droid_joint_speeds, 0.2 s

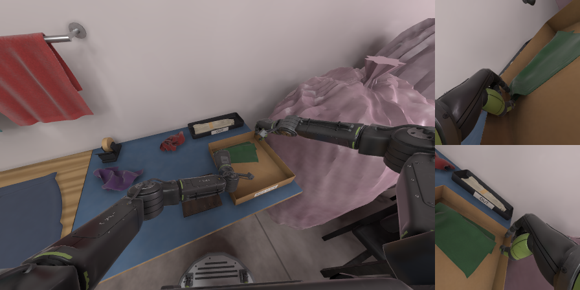R joints 89 45 -113 80 58 -23 43, 646 -247 913, 21 4 -98, 93 31 21, 11, tips 15 29 124, 15 65 125, 7 44 74, -10 40 66, -21 39 59. L joints 51 -1 -93 64 -19 -75 92, 583 -50 809, 53 19 -82, -84 4 -54, 11, tips 16 -29 124, 15 -65 125, 7 -44 73, -10 -41 63, -21 -39 58. Torso joints 454. Base. Head -3 46. Camera 104 -7 1424, 69 -3 -72, -5 -100 0

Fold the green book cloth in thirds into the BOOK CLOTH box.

[0.00, 0.00, 0.00, 0.00, 0.00, 0.00, 0.00, 0.89, 0.000, 0.000, 0.000, 0.000, 0.000, 0.000, 0.000, 0.000, 0.000, 0.000, 0.000, 0.000, 0.000, 0.000, 0.000, -0.01, 0.03, 0.00, 0.10, -0.01, -0.07, -0.02, 0.88, -0.004, -0.006, -0.001, 0.000, 0.007, 0.000, 0.000, 0.000, 0.000, 0.000, -0.001, 0.013, -0.002, 0.000, 0.005, 0.000, 0.000, 0.000, 0.00, 0.00, 0.00]
